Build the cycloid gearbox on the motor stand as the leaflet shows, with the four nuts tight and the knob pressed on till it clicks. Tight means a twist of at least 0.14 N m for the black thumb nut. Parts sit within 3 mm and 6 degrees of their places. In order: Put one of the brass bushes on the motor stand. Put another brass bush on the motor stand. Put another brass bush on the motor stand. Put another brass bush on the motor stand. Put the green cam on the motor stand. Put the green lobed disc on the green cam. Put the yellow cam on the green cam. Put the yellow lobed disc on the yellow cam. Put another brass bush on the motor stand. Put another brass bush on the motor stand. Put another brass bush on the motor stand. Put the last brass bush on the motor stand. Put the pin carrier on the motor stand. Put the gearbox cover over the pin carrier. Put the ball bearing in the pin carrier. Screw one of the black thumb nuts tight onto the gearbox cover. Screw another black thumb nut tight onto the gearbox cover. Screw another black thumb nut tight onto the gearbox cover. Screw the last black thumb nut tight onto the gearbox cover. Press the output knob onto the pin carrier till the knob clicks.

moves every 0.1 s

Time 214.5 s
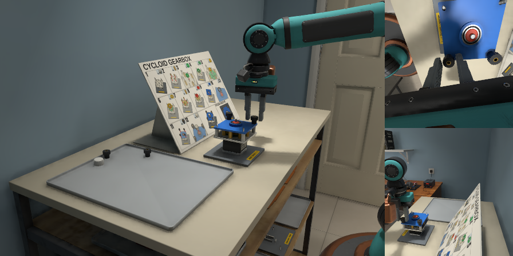C519 R543574485501600500405501532027

R501499500500436501500
R502499500500427501500
R502499500500424500500
R501497500500427500500
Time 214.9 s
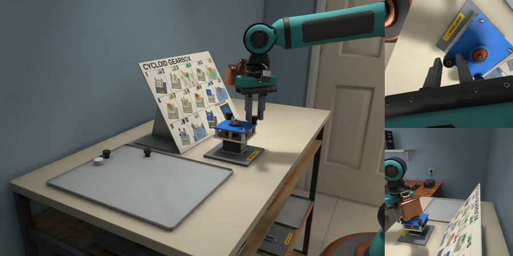C519 R543574485501600500410501457027

R500488499500445500500
R495478498500465501500
R479474492500477501500
R460476485500480501500
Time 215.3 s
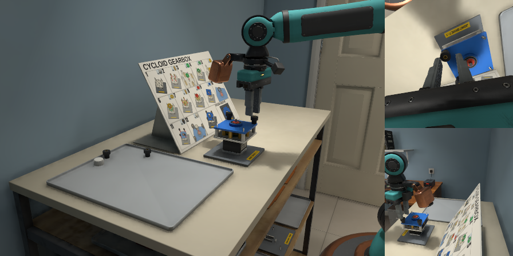C519 R540568484500600500436500423027

R442484479500479500500
R433492476500478500500
R429497474500477500500
R428499474500477500500
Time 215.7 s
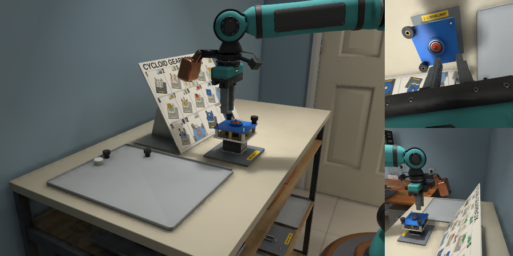C519 R519566477501600501456501410027

R427501475500476500500
R427503478499476501503
R426506482499476501500
R426509486499477501500
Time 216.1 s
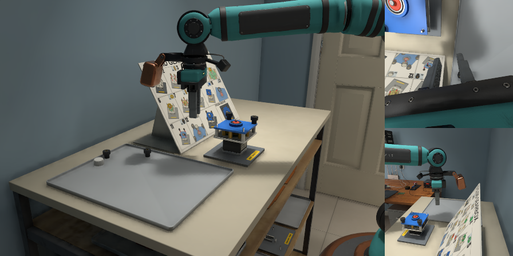C519 R496567470501600500481501402030

R425512491500476501500
R425516495500476501500
R426519500500476500500
R427522504500477500500
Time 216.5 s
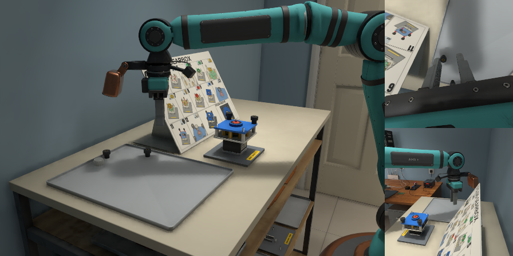C519 R472572469501600501507501400030

R428523507500477500500
R429524508500476501500
R429525509500476501500
R431527508500477501500
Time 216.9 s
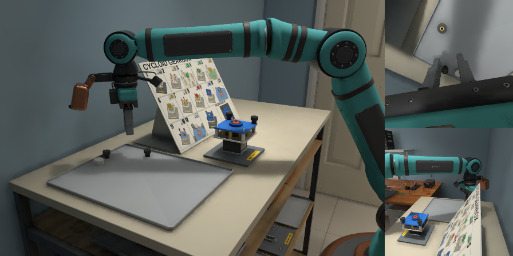C519 R450580472501600501532501405030

R441530506500479501500
R455530504500483500500
R473524502500489500500
R486517501
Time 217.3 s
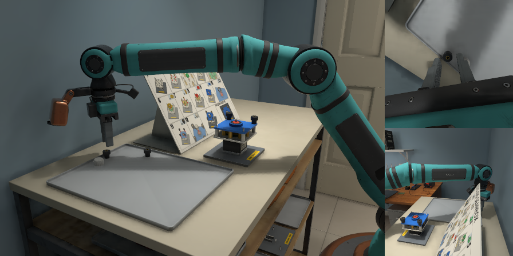C519 R436589473501600501548500412030

hold
R499503500500499501500
hold
hold
hold
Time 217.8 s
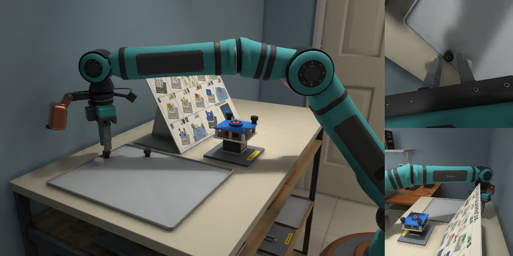C519 R435591473500600501549501413030

R501507501
R500515501
R500518501
R501516501
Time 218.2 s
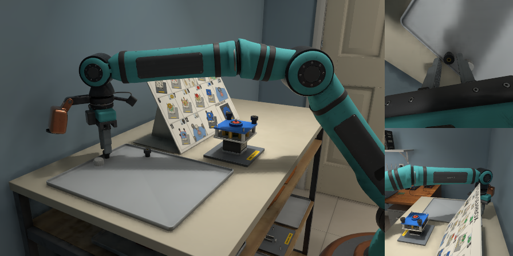C519 R434595473500600501549501413030

hold
R502503500
hold
R501499500499500500469
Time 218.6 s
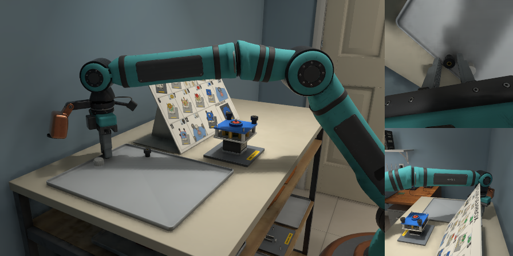C519 R434597473500600501549501413030

hold
hold
R501498500500500500500
hold
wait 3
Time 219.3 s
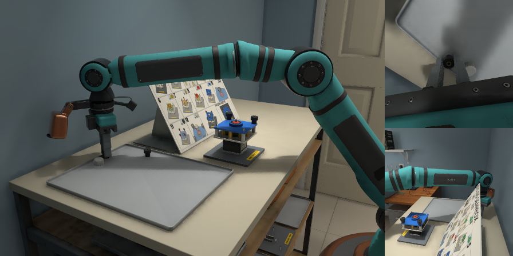C519 R434597473500600500549500413020

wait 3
R502486500
R504474501500498500500
R516460501500491500500
R531453502500484501500
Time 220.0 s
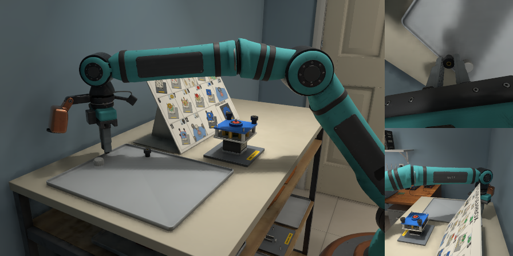C519 R435592473501600500551500414020

R548454503500478500500
R560459504500475500500
R567464504500474500500
R570467505500474500500
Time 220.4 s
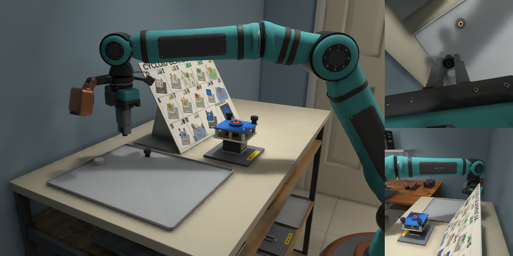C519 R451579474500600500571500430020

R572468505500474500500
R572469505500474500500
R573471505500474499500
R574474504500474499500
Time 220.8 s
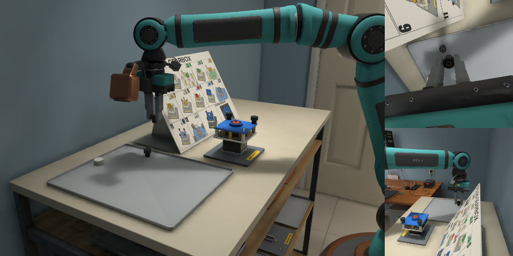C519 R473570476499600500588501453020

R575478504500473499500
R576483504500473499500
R576489505500473500500
R575496505500475500500
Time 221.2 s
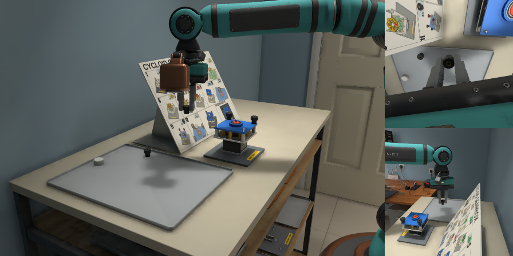C519 R496564477499600500598501480020

R564506504500477500500
R550515503500481499500
R532517502500488499500
R518515501
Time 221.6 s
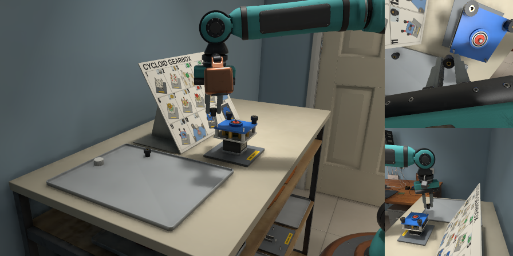C519 R512567478499600500600501501020

hold
R504503500500499500500
hold
hold
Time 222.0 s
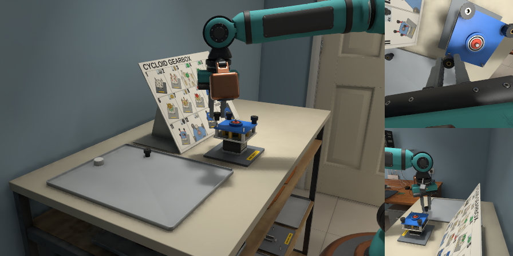C519 R515570478500600500600500504020

hold
R502504501
R502509501
R502512500
R502511500
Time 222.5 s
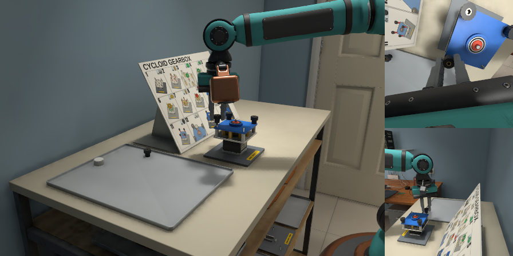C519 R515572478500600500600500504020

R502507500
R502503500500504500500
R501501500500523500500
R501500500500546500500
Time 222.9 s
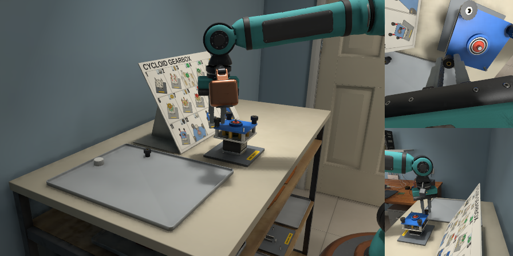C519 R515574478500600500600500498020

R502500500500564500500
R502500500500573500500
R502500500500576500500
R502500500500577500500
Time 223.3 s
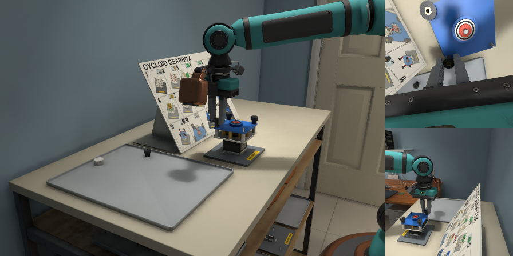C519 R515574478500600500574500433020

R502500500500577500500
R502500500500577500500
R502500500500578500500
R502500500500578500500
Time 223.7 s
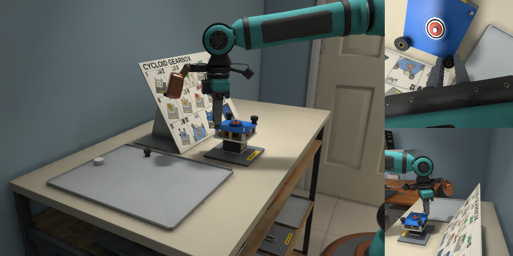C519 R515574478501600500501500400020

R502500500500578500500
R502500500500578500500
R502500500500578500500
R502499500500578500500
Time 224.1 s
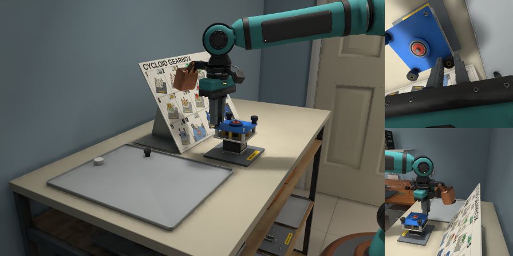C519 R515574478500600500433500425020

R502499500500578500500
R502499500500578500500
R502499500500577500500
R502499500500577500500
